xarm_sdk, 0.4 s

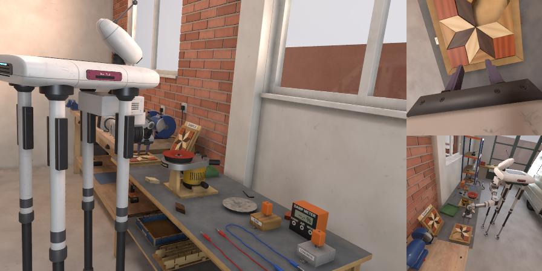R 697 502 100, 9 33 -94, 97 -26 1, 49. Base. Camera -576 -1184 646, 73 65 -19, 68 -73 9
arm.set_servo_cartesian([696.9, 502.2, 100.4, 179.7, -20.1, 75.0])
arm.set_gripper_position(380)
base.move(0.0, 0.0, 0.0)

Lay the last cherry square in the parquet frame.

arm.set_servo_cartesian([696.5, 501.8, 101.1, 179.6, -20.2, 75.0])
base.move(-20.1, -68.1, -0.1)
